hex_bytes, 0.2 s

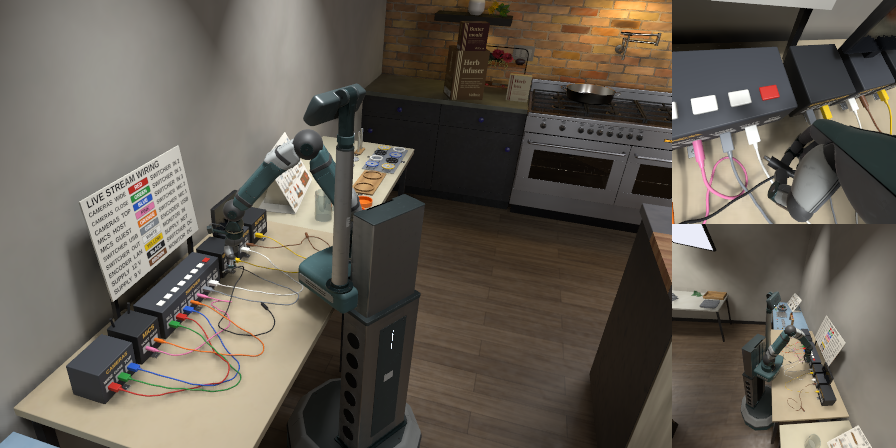R -343 1100 1641, 9 80 -59, -20 59 78, 1, tips 19 35 106, 19 56 107, 6 45 62. Base. Camera 2043, 2 48 88, 100 -3 0

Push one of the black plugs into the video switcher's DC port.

8198AB81D7F0AEFAAEFFF800800800800800800800800800800800800
